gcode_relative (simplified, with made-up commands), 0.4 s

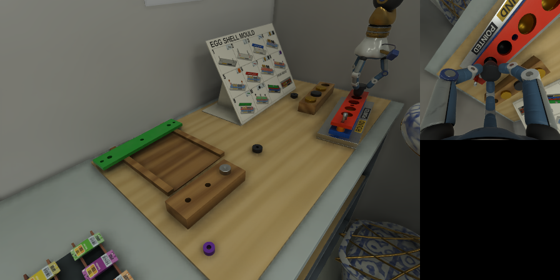R 380 -39 120, 0 0 -100, 95 30 0, 33, tips 0 -24 146, 22 13 146, -21 13 146. Base. Camera 204 861 425, 60 -58 -55, -72 -69 -5

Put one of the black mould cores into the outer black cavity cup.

G91 G1 X-0.8 Y0.3 Z-28.9 A0.0 B0.0 C0.0 S18.8
